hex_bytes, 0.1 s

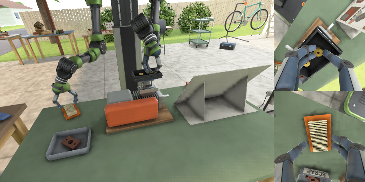R -445 466 660, 1 100 0, 80 -1 60, 66, tips 0 -42 146, 12 41 147, -12 41 146. L 63 284 663, -1 100 2, 77 2 -64, 15, tips 0 16 145, 12 -17 146, -12 -16 146. Base. Camera 532, -3 52 86, 100 6 0

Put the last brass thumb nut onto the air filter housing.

8008008008008008007A98008008008008008008008008007FA7F88018087F5A11FF9800800800800800800800800800800800800
